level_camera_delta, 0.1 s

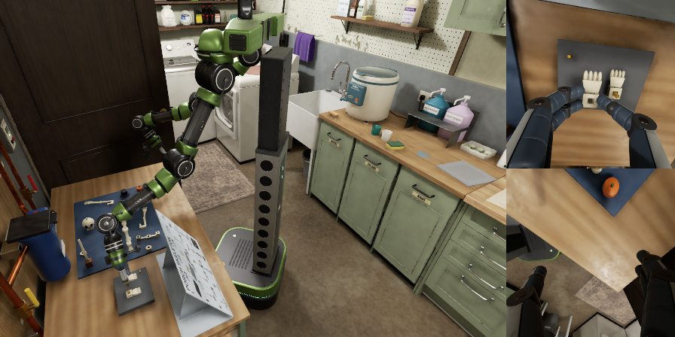R -544 908 1444, 0 100 0, -96 0 28, 126, tips 0 -75 146, 12 74 147, -12 74 147. L -480 995 709, 3 100 -3, 49 -4 -87, 17, tips 0 17 145, 12 -17 146, -12 -17 146. Base. Camera 1069, 1 55 83, 100 -2 0

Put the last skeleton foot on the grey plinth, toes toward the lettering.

R500500500 L500504500500501500486t500485494i500514495m500514495 B500500500
